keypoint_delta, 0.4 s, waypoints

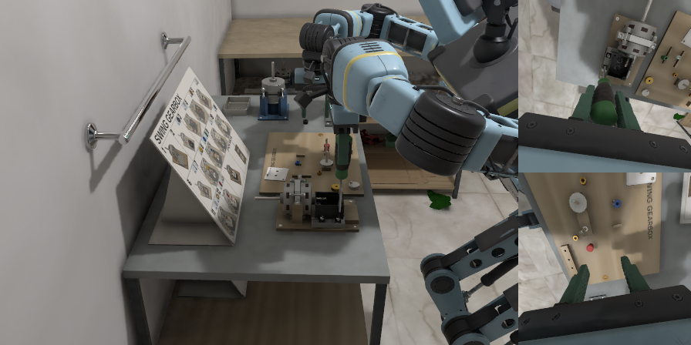R 134 595 1320, 0 100 0, -100 0 7, 52. L 153 526 956, 1 100 -1, 3 1 100, 33. Base. Camera 721, -2 51 86, 100 3 0

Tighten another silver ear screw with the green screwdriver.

R501500499 L500498501483500462517500542 B500500500
